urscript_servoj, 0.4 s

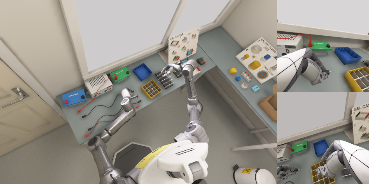R joints 14 45 23 112 68 -101 61, 556 -462 1025, -1 72 -70, 83 -39 -41, 10, tips 15 32 134, 16 69 135, 7 47 80, -11 43 72. L joints 43 8 -68 88 4 -55 112, 601 -218 853, 2 -68 -73, -99 -9 6, 0, tips 17 -39 133, 18 -61 135, 7 -47 71, -11 -45 62. Torso joints 755. Base. Camera 238 218 2029, 25 -37 -89, -54 -82 18
servoj([0.2507, 0.7920, 0.3929, 1.9566, 1.1852, -1.7628, 1.0600]) # right
rq_move(231) # right
set_thumb([0.015, 0.032, 0.134]) # right
set_index([0.016, 0.069, 0.135]) # right
set_middle([0.007, 0.047, 0.080]) # right
set_ring([-0.011, 0.043, 0.072]) # right
servoj([0.7492, 0.1464, -1.1935, 1.5362, 0.0671, -0.9616, 1.9509]) # left
rq_move(255) # left
set_thumb([0.017, -0.039, 0.133]) # left
set_index([0.018, -0.061, 0.135]) # left
set_middle([0.007, -0.047, 0.071]) # left
set_ring([-0.011, -0.045, 0.062]) # left
set_torso([0.755])
set_base([0.000, 0.000, 0.0000])

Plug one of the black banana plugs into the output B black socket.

set_middle([0.007, 0.047, 0.081]) # right
servoj([0.6305, 0.1247, -1.0436, 1.6388, -0.0523, -1.2354, 2.1887]) # left
set_thumb([0.021, -0.073, 0.116]) # left
set_index([0.024, -0.027, 0.115]) # left
set_middle([0.007, -0.048, 0.068]) # left
set_ring([-0.011, -0.046, 0.060]) # left
